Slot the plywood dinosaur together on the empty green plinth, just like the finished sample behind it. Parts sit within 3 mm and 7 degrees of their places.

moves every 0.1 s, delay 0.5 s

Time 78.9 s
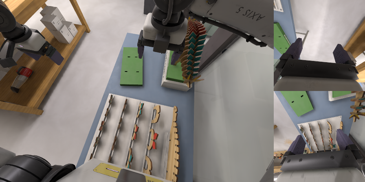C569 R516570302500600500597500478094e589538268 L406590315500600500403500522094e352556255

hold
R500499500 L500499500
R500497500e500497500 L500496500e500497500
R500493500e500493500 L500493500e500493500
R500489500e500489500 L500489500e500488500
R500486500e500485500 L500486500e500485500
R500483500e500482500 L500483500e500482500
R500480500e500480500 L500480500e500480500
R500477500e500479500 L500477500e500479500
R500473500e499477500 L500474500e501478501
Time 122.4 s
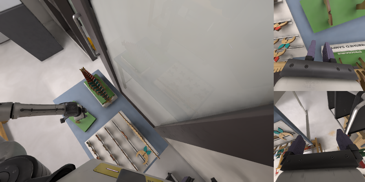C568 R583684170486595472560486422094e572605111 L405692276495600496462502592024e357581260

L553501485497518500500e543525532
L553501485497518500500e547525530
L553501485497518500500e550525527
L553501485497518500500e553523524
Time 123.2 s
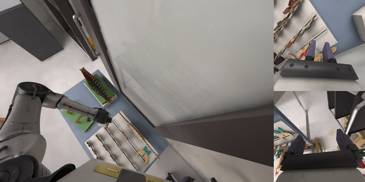C568 R583685170486595472560486422094e572606111 L450693264491599492515510598024e385602286

L553502485496518499500
L552502485497518499500
L547502487497516499500
L541503489497514499500e546504498
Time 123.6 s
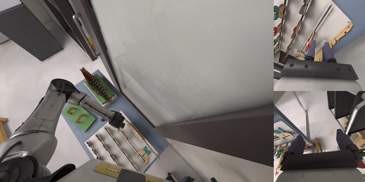C568 R583685170486595472560486422094e571606111 L475694257489599489543515589024e415614296

L527505493498509499500
L513507496499504500500
L503506498499501500500
hold
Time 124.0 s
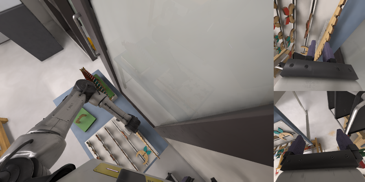C568 R583685170486595472560486422094e571606111 L497695251486598487565518574024e439619297

hold
hold
hold
R500502500 L500499500
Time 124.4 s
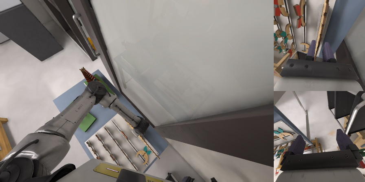C568 R583684170486595472560486422094e571605111 L505697249485598486571520568024e448620296

R500507500e499507500 Le501502503
R500511500e499512500 Le500506505
R500511500e500513499 Le500508504
R500508500e500509500 L500500500
Re500505500
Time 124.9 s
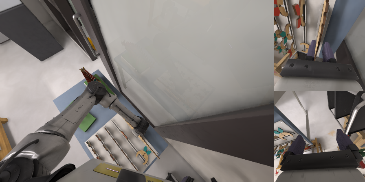C568 R583685170486595472560486422094e572606111 L505697249486598486571520568024e448620296

hold
hold
hold
R500501500
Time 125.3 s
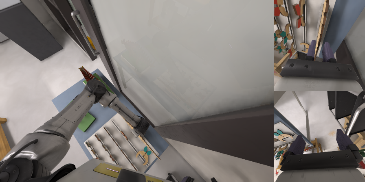C569 R577689168485595472559486421094e564610110 L499697248486598486572520567024e443622298

L500501500
L499505500
L498511499500501500500
L497520497
L496527495
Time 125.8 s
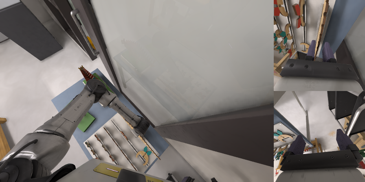C569 R577688168485595472559486421094e564610110 L499696248486598486572520567024e443622298

L496524495
L497517498501500500500
L499508500
hold
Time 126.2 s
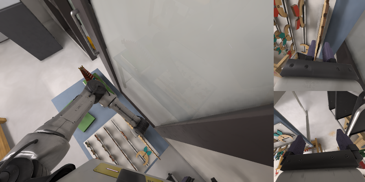C569 R577689168485595472559486421094e564610110 L499700248485598487573520566024e443624297

hold
L500500500500500500476
hold
hold
